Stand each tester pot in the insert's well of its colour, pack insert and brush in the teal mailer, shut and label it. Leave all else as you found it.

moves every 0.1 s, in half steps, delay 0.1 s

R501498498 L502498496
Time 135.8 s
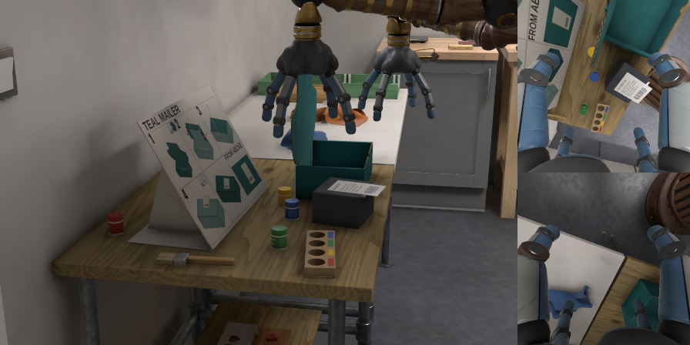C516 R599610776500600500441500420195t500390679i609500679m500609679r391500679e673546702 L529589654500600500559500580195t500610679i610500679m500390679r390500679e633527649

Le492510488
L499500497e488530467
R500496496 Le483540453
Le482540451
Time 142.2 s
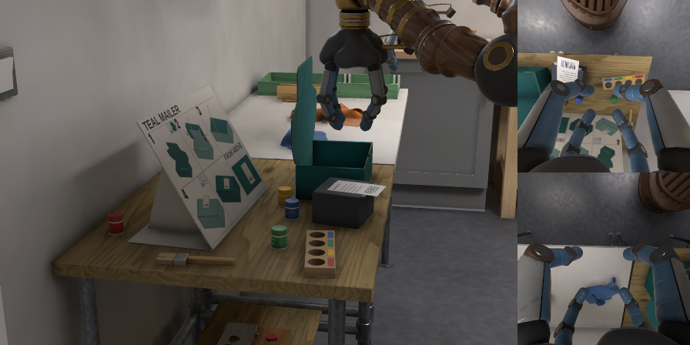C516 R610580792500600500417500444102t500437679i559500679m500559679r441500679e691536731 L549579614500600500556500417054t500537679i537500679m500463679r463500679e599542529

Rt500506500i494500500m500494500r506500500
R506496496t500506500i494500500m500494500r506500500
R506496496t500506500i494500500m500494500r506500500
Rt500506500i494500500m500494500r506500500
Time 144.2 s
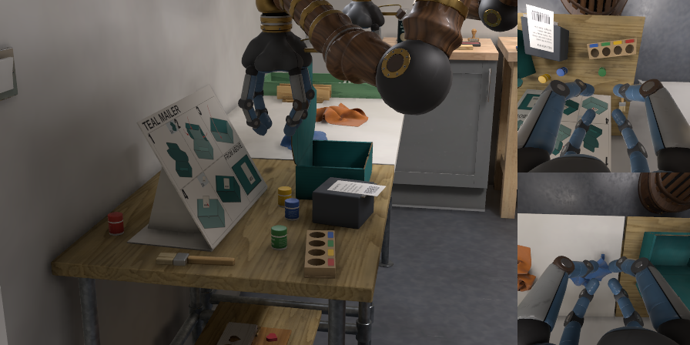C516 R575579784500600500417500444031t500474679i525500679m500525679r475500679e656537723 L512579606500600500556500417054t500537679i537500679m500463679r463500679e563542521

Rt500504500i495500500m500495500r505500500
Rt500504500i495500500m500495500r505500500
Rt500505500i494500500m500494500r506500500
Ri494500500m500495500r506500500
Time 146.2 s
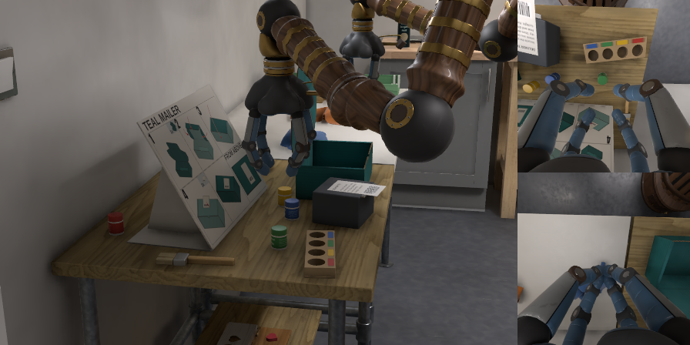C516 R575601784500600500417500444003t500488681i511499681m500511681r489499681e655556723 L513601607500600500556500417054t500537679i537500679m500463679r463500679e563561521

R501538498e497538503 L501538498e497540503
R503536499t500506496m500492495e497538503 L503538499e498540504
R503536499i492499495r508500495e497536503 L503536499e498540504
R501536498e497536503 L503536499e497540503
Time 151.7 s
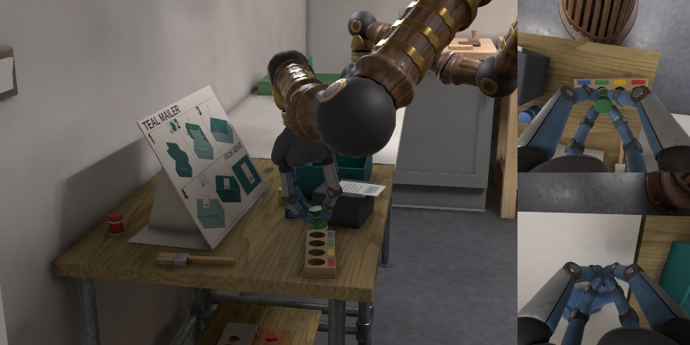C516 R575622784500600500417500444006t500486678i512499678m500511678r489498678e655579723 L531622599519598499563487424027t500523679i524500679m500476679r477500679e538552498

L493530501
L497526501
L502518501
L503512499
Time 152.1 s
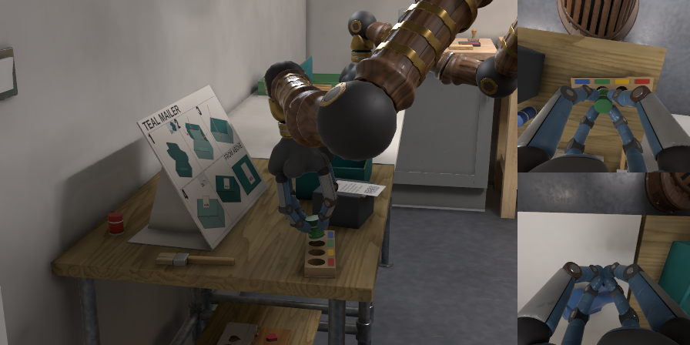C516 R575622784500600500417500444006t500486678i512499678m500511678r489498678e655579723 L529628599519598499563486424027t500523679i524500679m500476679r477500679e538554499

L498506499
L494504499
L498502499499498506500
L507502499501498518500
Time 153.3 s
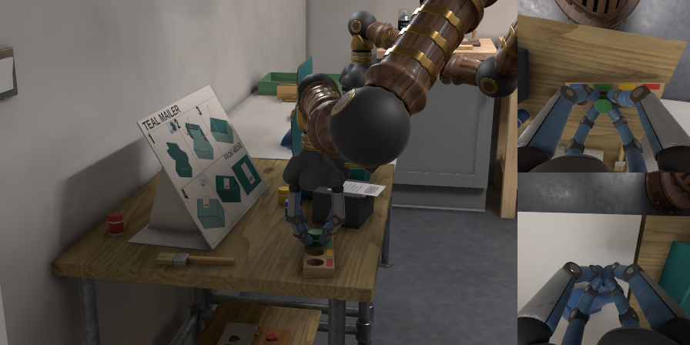C516 R575622784500600500417500444006t500486678i512499678m501511678r489498678e655579724 L530635599500600500565500424027t500522679i524500679m500476679r477500679e542555496

Li486501493m502516491
hold
hold
hold
hold
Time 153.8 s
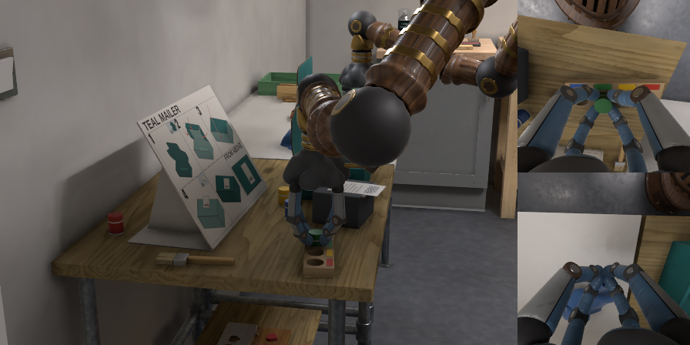C516 R575622784500600500417500444006t500486678i512499678m501511678r489498678e655579723 L531635599500600500565500424027t500523679i524500679m500476679r477500679e542555496

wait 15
Lt500489494i486500493m501515492
hold
Lt500492496i490500496m500511495r510500495
Lt500498499i497500499m500503499r503500499
Lt500501500i501500500m500499500r499500500
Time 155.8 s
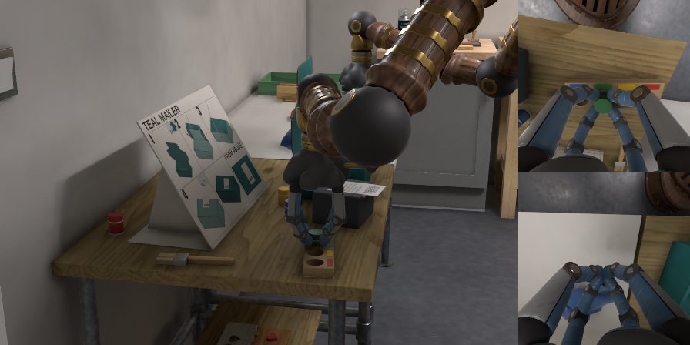C516 R575622784500600500417500444006t500486678i512499678m501511678r489498678e655579723 L531635599500600500565500424027t500523679i524500679m500476679r477500679e542555496

Lt500502500i501500500r499500500
Lt500502500i502500500m500499500r498500500
Lt500502500i502500500m500498500r498500500
Lt500506499i506500499m500494499r493500499
Lt500511500i511500500m500489500r489500500
Lt500511500i510500500m500490500r489500500
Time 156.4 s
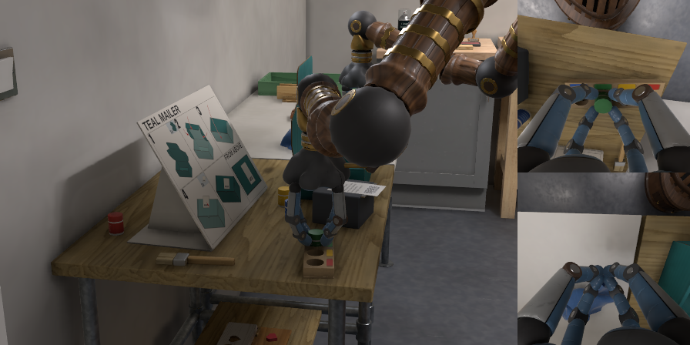C516 R575622784500600500417500444006t500486678i512499678m501511678r489498678e655579723 L531635599500600500565500424035t500527679i528500679m500472679r473500679e542555496

Lt500507500
hold
hold
hold
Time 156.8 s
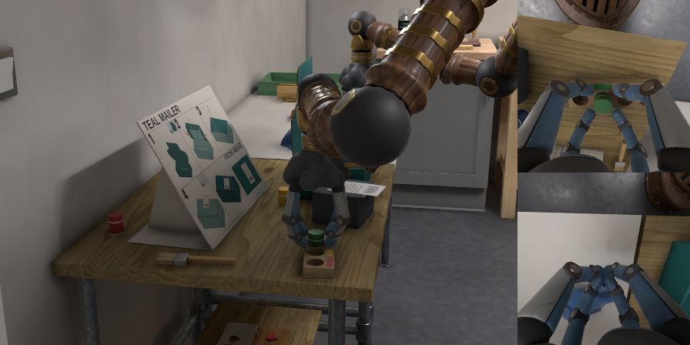C516 R575622784500600500417500444006t500486678i512499678m501511678r489498678e655579723 L531635599500600500565500424055t500537679i538500679m500462679r463500679e542555496

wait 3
L502494501
L502480501
L500464500
L502444501
L499430513501500498500
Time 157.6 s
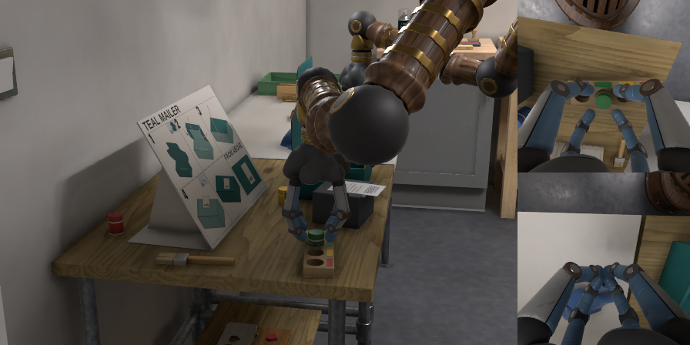C516 R575622784500600500417500444006t500486678i512499678m501511678r489498678e655579723 L531631600500600500565500424055t500537679i538500679m500462679r463500679e541554496

L490442552504502495500
L481462590505502493500
L475476609505502493500
L474482615506502492500
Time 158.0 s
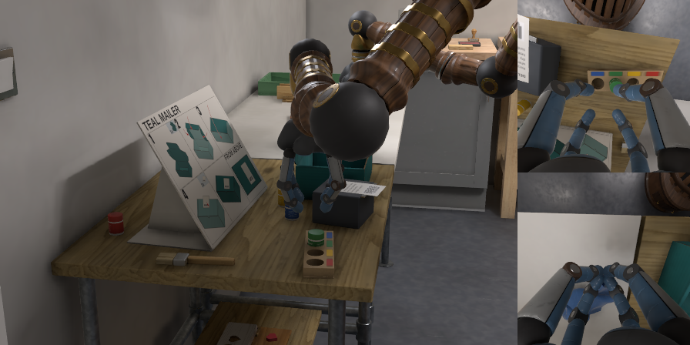C516 R575622784500600500417500444006t500486678i512499678m501511678r489498678e655579724 L528618610503600503564500424055t500537679i538500679m500462679r463500679e534555505

L477484614508502492500
L478486612509502495500e455506600
L479496609509502495500
L479510593509502495500
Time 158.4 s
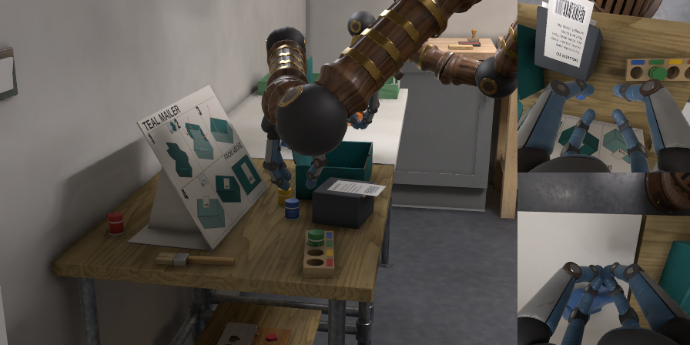C516 R575622784500600500417500444006t500486678i512499678m501511678r489498678e655579723 L522615636509599506563499423055t500537679i538500679m500462679r463500679e523559528

L488534558
L494548524
L500534504504500502500
hold
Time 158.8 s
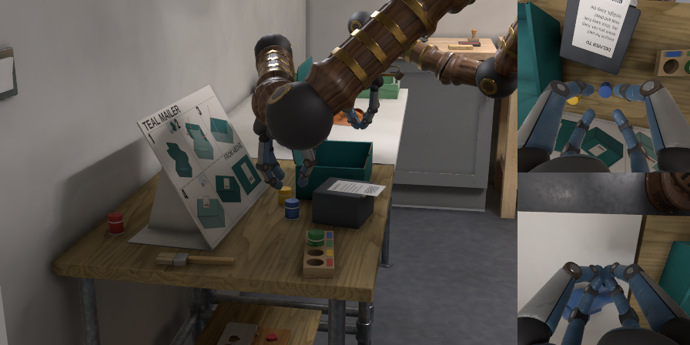C516 R575622785500600500417500444006t500486678i512499678m501511678r489498678e655579723 L519621650513599509562499422055t500537679i538500679m500462679r463500679e521562540

hold
hold
hold
hold
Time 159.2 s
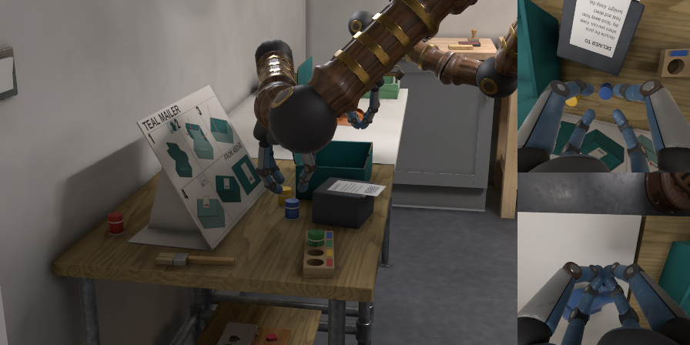C516 R575622784500600500417500444006t500486678i512499678m501511678r489498678e655579723 L519623650512599510562500422055t500537679i538500679m500462679r463500679e522562539

hold
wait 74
L502518496t500499500i498500500m500502500r502500500
L503538497t500495500i494500500m500506500r505500500
L503544497
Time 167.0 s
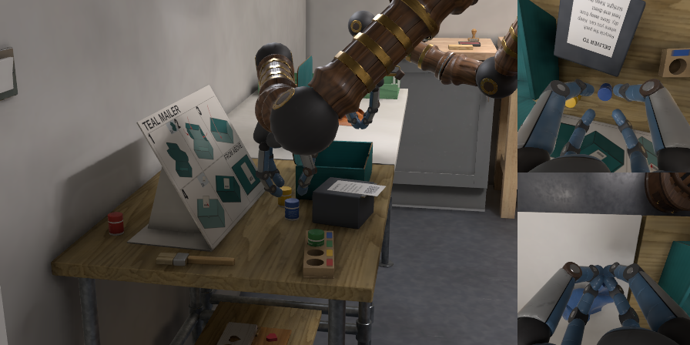C516 R575622784500600500417500444006t500486678i512499678m501511678r489498678e655579723 L519626650512599510562500422054t500537679i537500679m500463679r463500679e522563539

L503542499t500495500i494500500m500506500r505500500e507508503
L503534499t500495500i494500500m500506500r505500500
L501522498t500495500i494500500m500506500r505500500
L502510496t500495500i494500499m500506499r505500500
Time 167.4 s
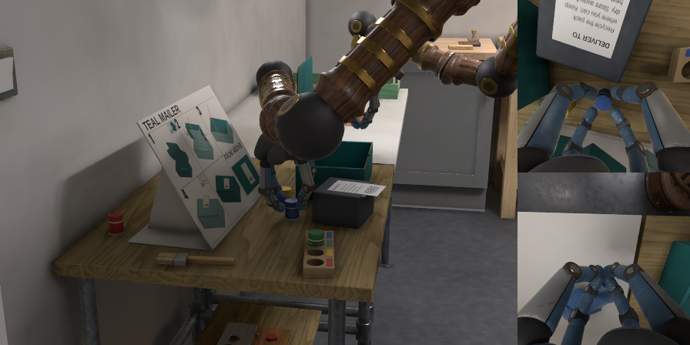C516 R575622784500600500417500444006t500486678i512499678m501511678r489498678e655579723 L520634650512599510562500422040t500530679i530500679m500470679r469500679e525565539

Lt500495500i494500499m500506499r505500500
Lt500495500i494500500m500506500r505500500
Lt500495500i495500500m500505500r505500500
Lt500499499i499500499m500501499r502500499
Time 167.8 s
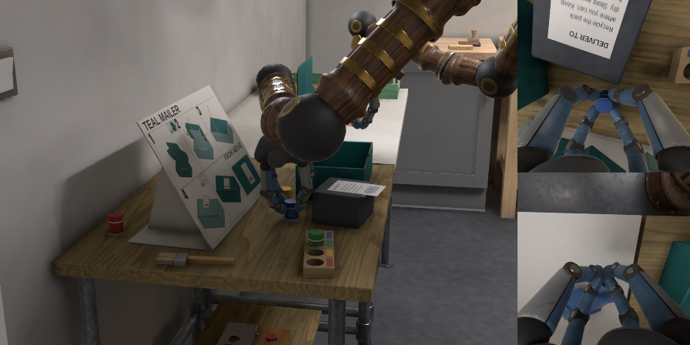C516 R575622784500600500417500444006t500486678i512499678m501511678r489498678e655579723 L520635650512599510562500422029t500525679i524500680m500476680r474500679e525566539

Lt500496497i493500496m500507496r507500496
L503494499t500492495i488500493m500512493r512500493
L501482498t500490495i485500492m500515492r515500492
L499460491r514500493
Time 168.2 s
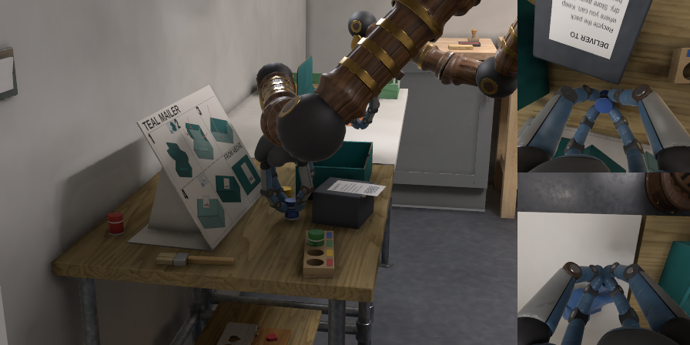C516 R575622784500600500417500444006t500486678i512499678m501511678r489498678e655579723 L520634650512599510562500422028t500524678i523500678m500477678r476500678e525566539

L498444480499500497500
L495446446499498493500
L496460409499498487500e509482428
L510474391498498484500
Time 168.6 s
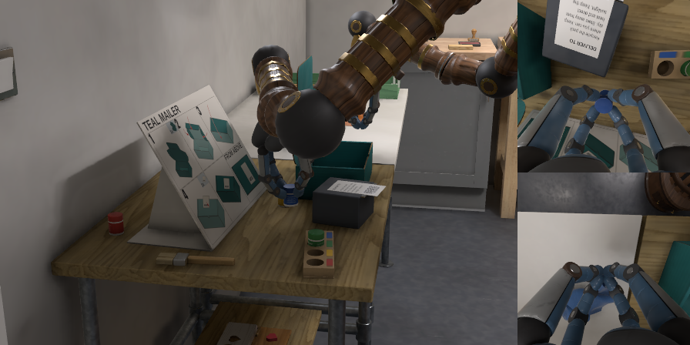C516 R575622785500600499417500444006t500486678i512499678m501511678r489498678e655579723 L519624641515598510563498422027t500524678i523500678m500477678r476500678e524563534

L527482392498498484500
L544478399498498484500
L549474408496498483500
L537498433497498488500
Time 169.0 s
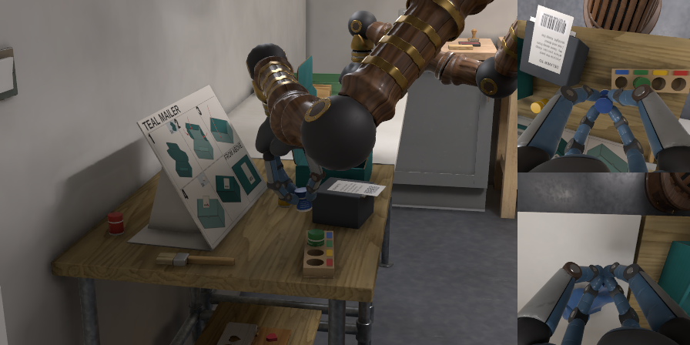C516 R575622784500600500417500444006t500486678i512499678m501511678r489498678e655579723 L526619618526596510564491424027t500524678i523500678m500477678r476500678e533561513

L523528462497500492500
L512526483
hold
hold
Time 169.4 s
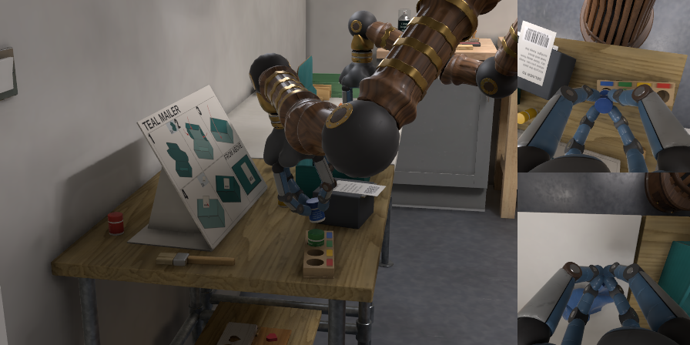C516 R575622784500600500417500444006t500486678i512499678m501511678r489498678e655579724 L530622611530595509564487424027t500524678i523500678m500477678r476500678e540562505

hold
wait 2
L503516499
L502530501
L502530501
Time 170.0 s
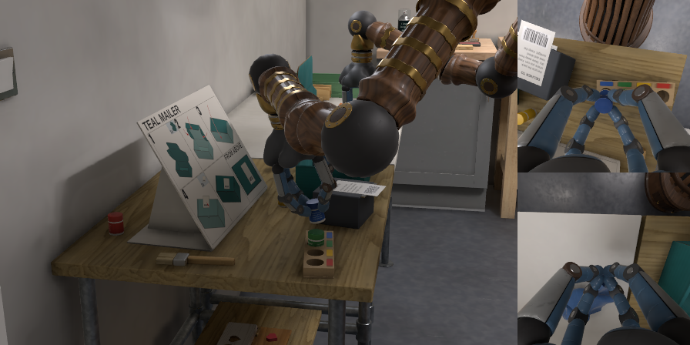C516 R575622784500600500417500444006t500486678i512499678m501511678r489498678e655579724 L530623611530595509563487424027t500524678i523500678m500477678r476500678e540562505

L502522501
L503516499
L501510498
L496506498
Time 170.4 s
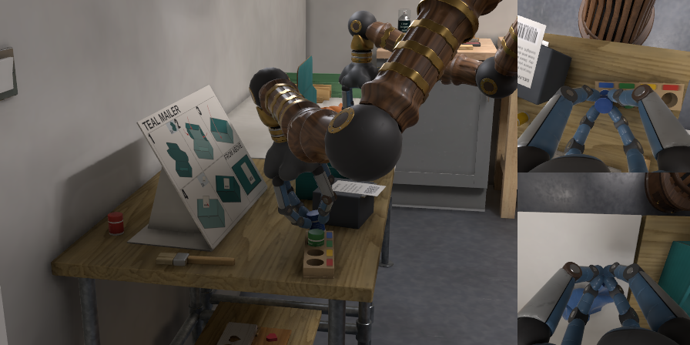C516 R575622784500600500417500444006t500486678i512499678m501511678r489498678e655579724 L530629611531595509563486424027t500524678i523500678m500477678r476500678e542563506

L494502499
L500502500502500512500
L509502499501500522500
L516506498502500525500
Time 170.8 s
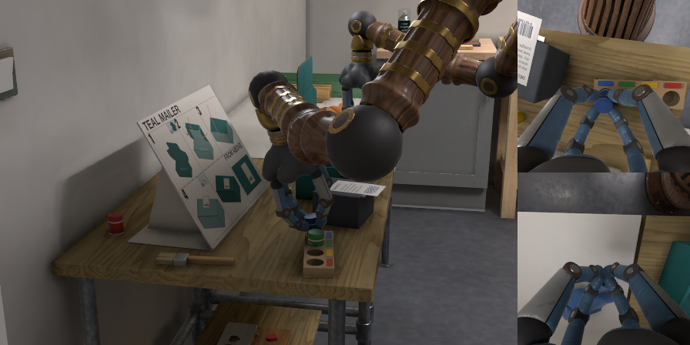C516 R575622784500600500417500444006t500486678i512499678m501511678r489498678e655579724 L529631611525596509564491424027t500524678i523500678m500477678r476500678e543563504

L518510499503500523500
L512514498501500513500
L504516500500500504500
L501512498
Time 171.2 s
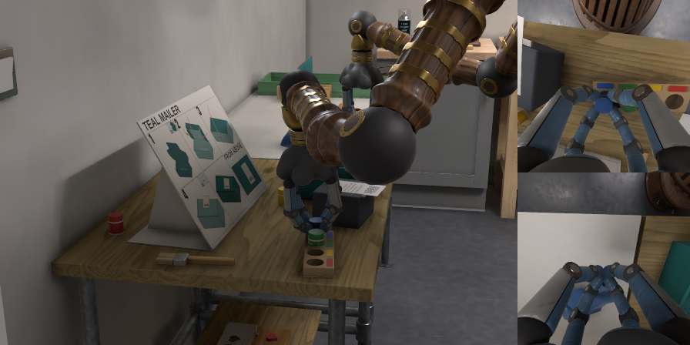C516 R575622784500600500417500444006t500486678i512499678m501511678r489498678e655579724 L531633611512599510565500424027t500524678i523500678m500477678r476500678e546564502

hold
hold
L503500499
hold
hold
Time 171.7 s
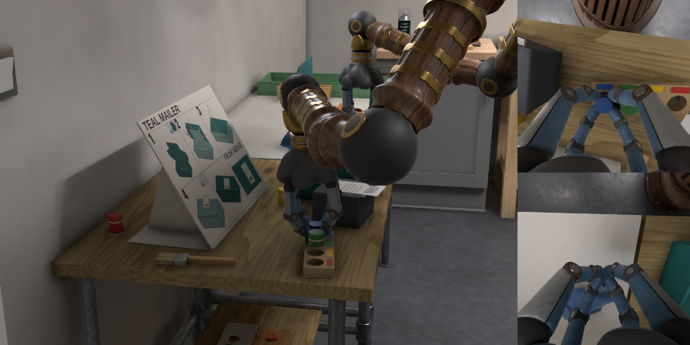C516 R575622784500600500417500444006t500486678i512499678m500512678r489498678e655579724 L531635611512599510565500424027t500524678i523500678m500477678r476500678e546564502

hold
hold
Rm500498498
hold
hold
Rm501497499
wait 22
Lr513501494
hold
hold
hold
hold
Rm502497498
hold
hold
hold
hold
hold
hold
hold
hold
hold
Lt500492496i488500494m500512494r511501495
Lt500497499i495500498m500505498r505500498
Lt500501500i501500500m500499500r499500500
Lt500501500i501500500m500499500r499500500
Lt500502500i502500500m500498500r498500500
Lt500502500i502500500m500498500r498500500
Lt500505500i505500500m500495500r495500500
Lt500510500i511500500m500489500r490500500
Lt500509500
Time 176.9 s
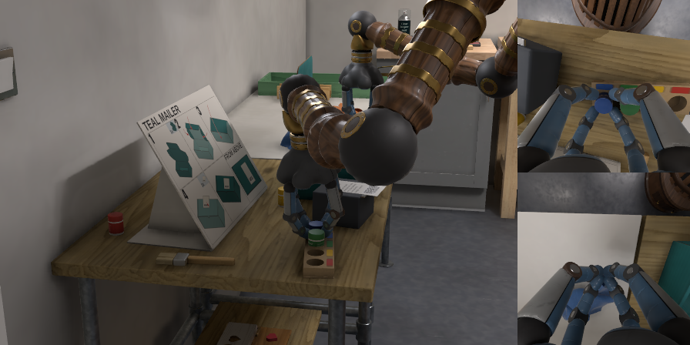C516 R575622784500600500417500444006t500486678i512499678m501512678r489498678e655579724 L531635611512599510565500424034t500528678i526500679m500474678r472500679e546564502

Li508500500m500492500r492500500
Rm501497499 Lr494500501
Lt500501500r495500501
hold
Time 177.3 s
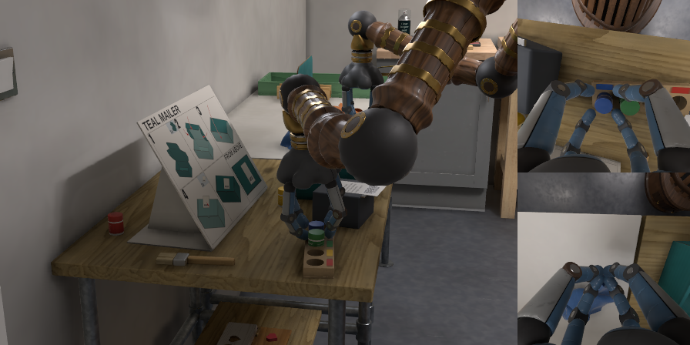C516 R575622784500600500417500444006t500486678i512499678m501512678r489498678e655579724 L531635611512599510565500424054t500536678i537500679m500463678r464500678e546564502

Lr496500501
hold
Lr496500501
L503496499r496500502
L503486499
L500472500r499500501
L498448504r502500499
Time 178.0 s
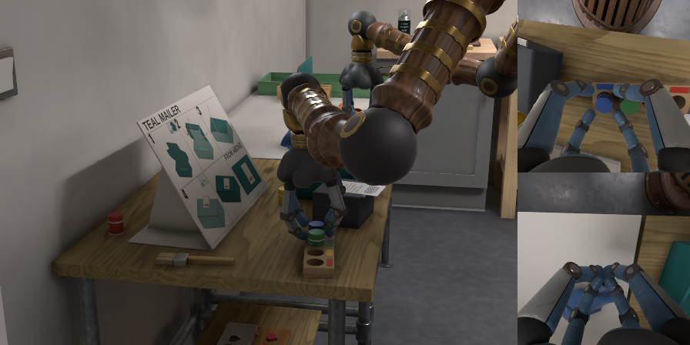C516 R575622784500600500417500444006t500486678i512499678m501512678r489498678e655579724 L531633611512599510565500424054t500537678i537500679m500463678r459500680e545563502

L496428509r503500499
L480446541513508499500
L458480582530518500500
L445492603538522499500r501500500
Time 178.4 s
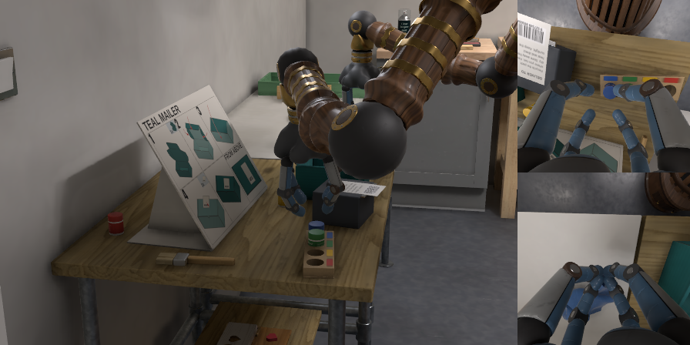C516 R575622784500600500417500444006t500486678i512499678m501512678r489498678e655579724 L529621615512598514563503423054t500537678i537500679m500463678r462500679e542562504

L442486608539524500500
L445486611541524500500
L447494612541522500500e479518559
L463508602532516501500e483518560
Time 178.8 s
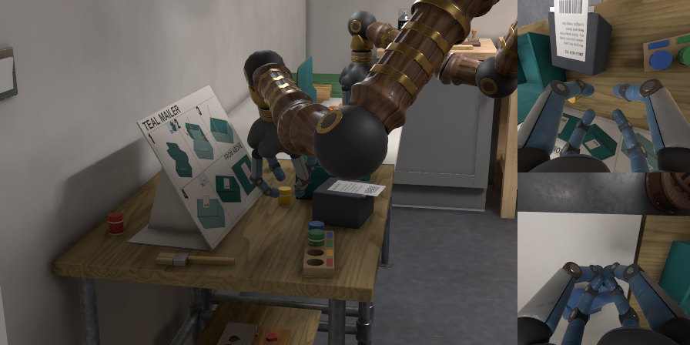C516 R575622784500600500417500444006t500486678i512499678m501512678r489498678e655579724 L517619640519591538549525416054t500537678i537500679m500463678r463500679e537566515

L482522586522508501500e490522559
L500534572513504501500e497522553
L510538559e501520548
L512528538e504514532
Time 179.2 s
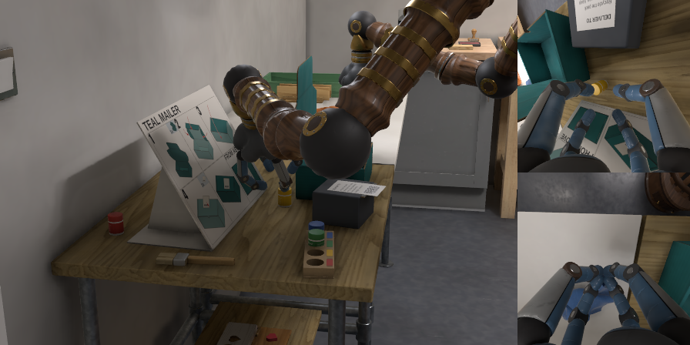C516 R575622784500600500417500444006t500486678i512499678m501512678r489498678e655579723 L512623660524583550541538417054t500537678i537500679m500463678r463500679e534569527

Le502508512
hold
hold
hold
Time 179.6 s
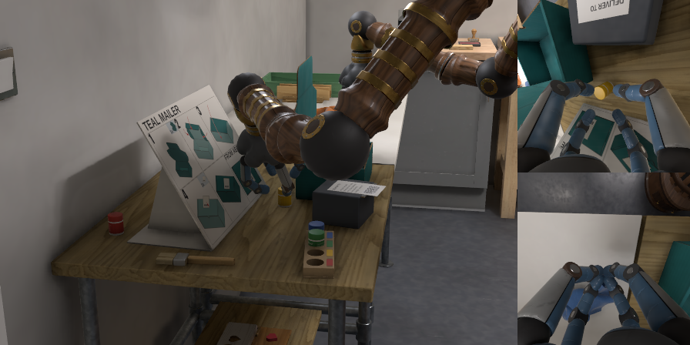C516 R575622784500600500417500444006t500486678i512499678m501512678r489498678e655579723 L513627665523583551541539418054t500537678i537500679m500463678r463500679e534571531

hold
hold
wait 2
L506518511r501500500
L512536523t500496500i496500500m500504500r505500500
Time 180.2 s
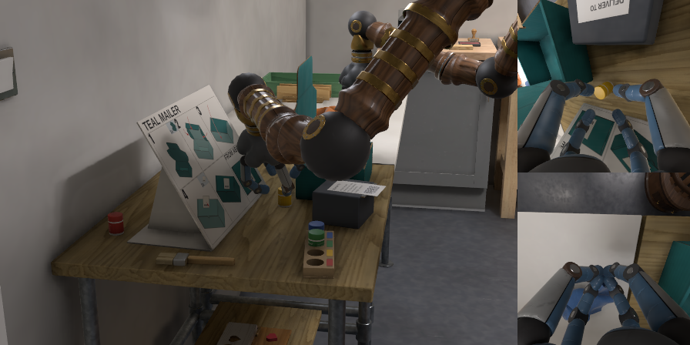C516 R575622784500600500417500444006t500486678i512499678m501512678r489498678e655579723 L513627665523583551541539418054t500537678i537500679m500463678r463500679e534571531

L513540525
L511534520t500496500i496500500r505500500
L509524515t500496500i496500500m500504500r505500500
L506514507t500496500i496500500m500504500r505500500
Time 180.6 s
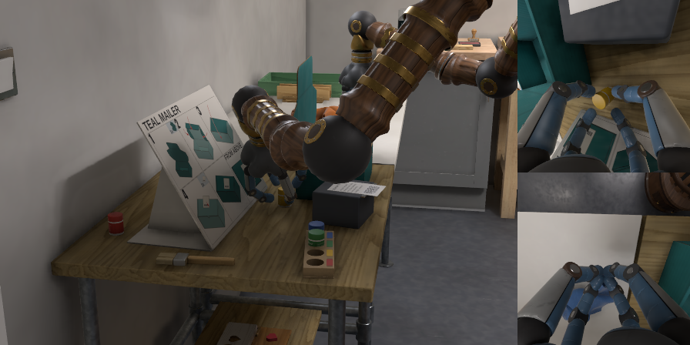C516 R575622785500600500417500444006t500486678i512499678m501512678r489498678e655579723 L515635670523583551541539418047t500533678i534500679m500466678r467500679e535574536

Lt500496500i496500500m500504500r505500500
L503500499t500496500i495500500m500504500r505500500
Lt500496500i495500500m500504500r505500500
Lt500496500i495500500m500504500r506500500
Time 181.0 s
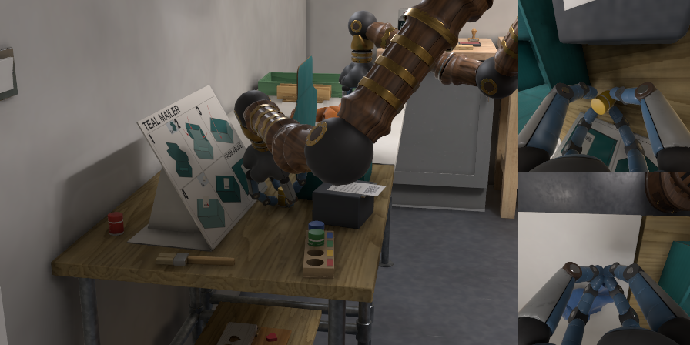C516 R575622784500600500417500444006t500486678i512499678m501512678r489498678e655579723 L516637671523583551541539418038t500528678i529500679m500470679r473500679e536575537

Lt500496500i500500499m500505500r503500500
L501498498t500496500i500500499m500499500r501500499
L500494496t500498498i493500497m500505497r507500496
L499488491t500494497i487500495m500511495r513500494
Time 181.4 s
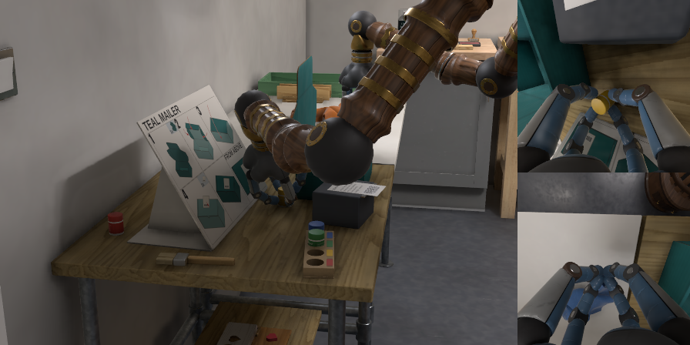C516 R575622784500600500417500444006t500486678i512499678m501512678r489498678e655579723 L516637671523583551541539418033t500525679i529500679m500472680r475500680e536575537

L497484472t500492495i483500492m500517492r516500492
L494484449i485499493m501514493e507490459
L489486424m501513494e513488440
L486492407i486498494e521488431
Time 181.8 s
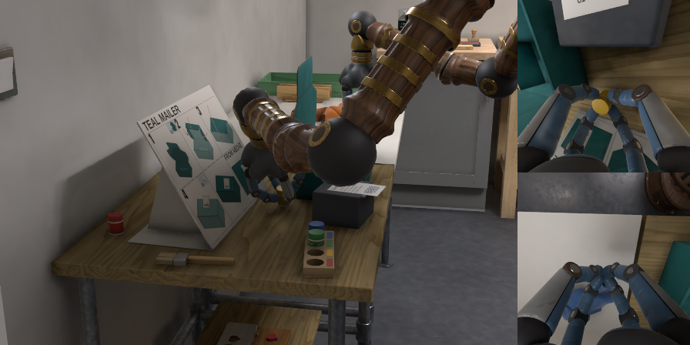C516 R575622785500600500417500444006t500486678i512499678m501512678r489498678e655579723 L515634665522583551541539418028t500523678i526501678m499475678r477500678e537574532

L483500403m501512494e526486430
L485504409e525486437
L489510425e522488453
L493514445e515492470
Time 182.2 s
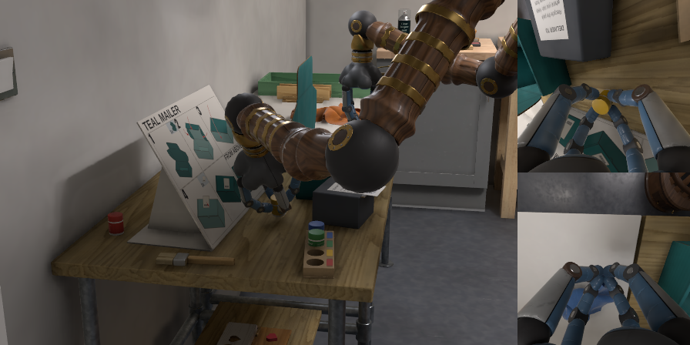C516 R575622784500600500417500444006t500486678i512499678m501512678r489498678e655579723 L511634645522583552541540418028t500523678i526501678m500475678r477500678e544571516

L496514468e506496485
L499510487500500500500e501500498
L500504496
hold
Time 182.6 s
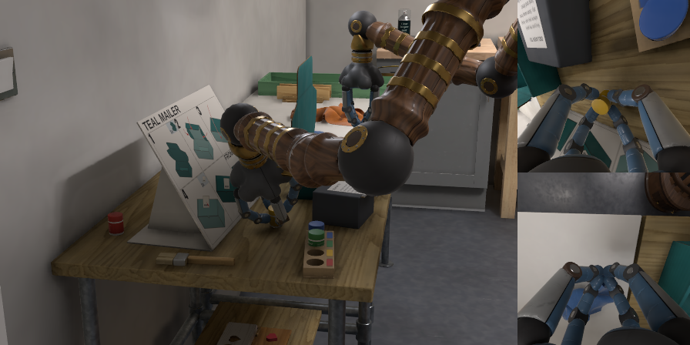C516 R575622784500600500417500444006t500486678i512499678m501512678r489498678e655579723 L510637637523583552541540418028t500523677i526501678m500475678r478500678e547570511

hold
hold
Li485497493m502513494r513501494
Lt500494497i486497494r512501494
L502504501494500504500t500497498i493499497m501506497r506500497
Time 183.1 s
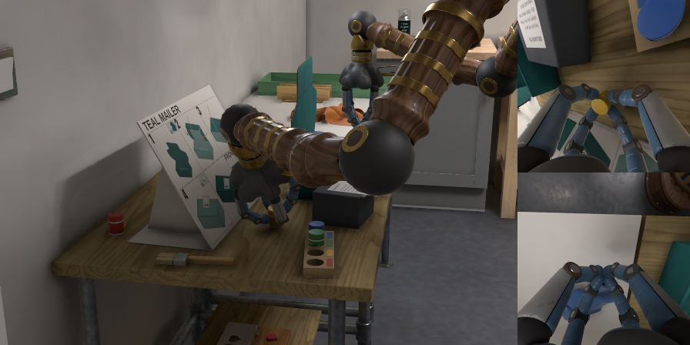C516 R575622784500600500417500444006t500486678i512499678m501512678r489498678e655579723 L510637637522583552541540418028t500522677i526500678m500474678r478500678e547570510

L504502506484500506500t500501500i500501500m499500500r500499500
L505502509479500508500i501500500m500499500r499500500
L505502509479500508500t500502500i501500500m500499500r498501500
L504500506484500506500t500503500i501500499m500499499r497501500
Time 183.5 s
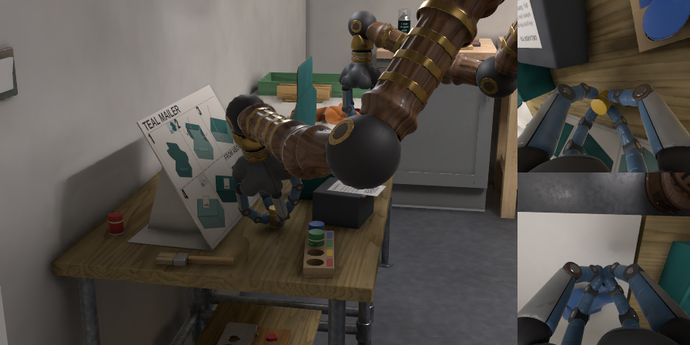C516 R575622784500600500417500444006t500486678i512499678m501512678r489498678e655579723 L510637638519589542540532414032t500524677i528500679m500472679r477499678e542569513

Lt500504500i502500499m500497499r496500500
L504496500491500505500t500509501i508500499m500492500r489500500
L504494502483500508500t500509501i508500500
L505494504476500511500t500507501i505500501m500495501r492500501
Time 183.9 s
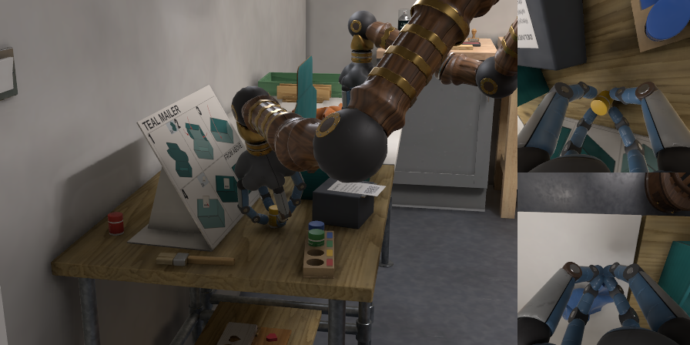C516 R575622784500600500417500444006t500486678i512499678m501512678r489498678e655579723 L511637638515593534538526411043t500530678i532500678m500468678r470500678e538567516

L504492506470500513500
L504492506468500514500
L504492506468500514500
L505492504473500512500
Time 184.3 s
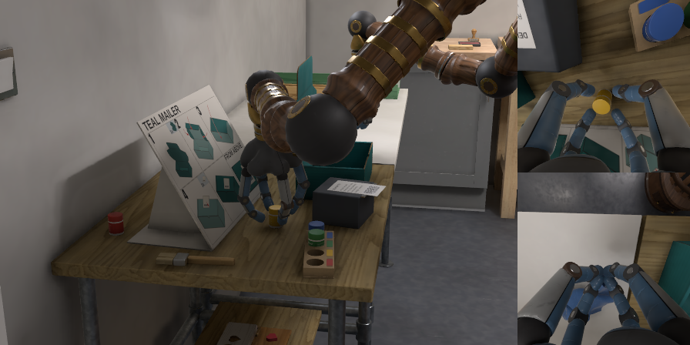C516 R575622784500600500417500444006t500486678i512499678m501512678r489498678e655579723 L511636639506599512537509408051t500535678i536500679m500464679r465500679e528563526

L503494503481500509500
hold
L503498499497500501500
hold
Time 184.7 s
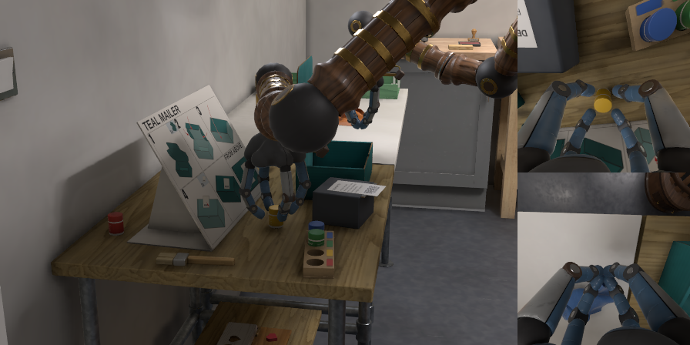C516 R575622785500600500417500444006t500486678i512499678m501512678r489498678e655579723 L511635639500600501537500407051t500535678i536500679m500464679r465500679e522561535

hold
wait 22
Lt500496500i495500500m500504500r505500500
hold
L500498500t500496500i494500500m500505500r505500500
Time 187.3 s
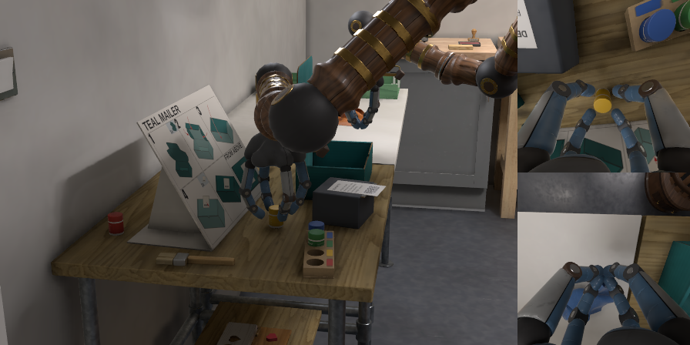C516 R575622784500600500417500444006t500486678i512499678m501512678r489498678e655579723 L511635639500600500537500407050t500535678i535500679m500465679r465500679e522561535

Lt500496501i494500500m500505500r506500500
Lt500496501i494500500m500505500r505500500
Lt500496500i494500500m500505500r506500500
Lt500494500i494500500m500505500r506500500
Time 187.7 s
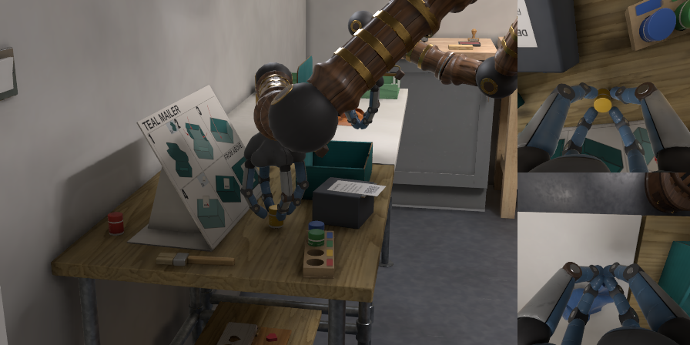C516 R575622784500600500417500444006t500486678i512499678m501512678r489498678e655579723 L511635639500600500537500407039t500529679i528500679m500471679r472500679e522561535

Lt500494500i494500500m500505500r506500500
Lt500495500i498500499m500505500r501500499
Lt500498499i496500498m500502499r504500498
Lt500495497i490500495m500508496r510500495
